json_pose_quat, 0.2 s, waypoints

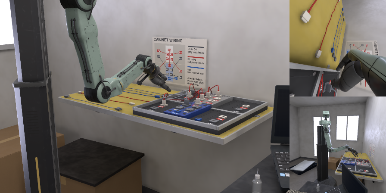R 526 412 89, 74 3 -67, -8 100 -4, 18, tips 20 30 149, 20 82 150, 8 52 89, -14 48 80. Base. Camera 111 -1481 531, 15 96 -24, 99 -16 -2
{"arm": {"position": [0.526, 0.412, 0.089], "rotation": [0.403, -0.043, 0.914, -0.002], "gripper": 0.018, "thumb": [0.020, 0.030, 0.149], "index": [0.020, 0.082, 0.150], "middle": [0.008, 0.052, 0.089], "ring": [-0.014, 0.048, 0.080]}, "base": [0.000, 0.000, 0.000]}

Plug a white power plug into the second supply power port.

{"arm": {"position": [0.510, 0.421, 0.089], "rotation": [0.414, 0.029, 0.909, -0.036], "middle": [0.007, 0.052, 0.089]}}
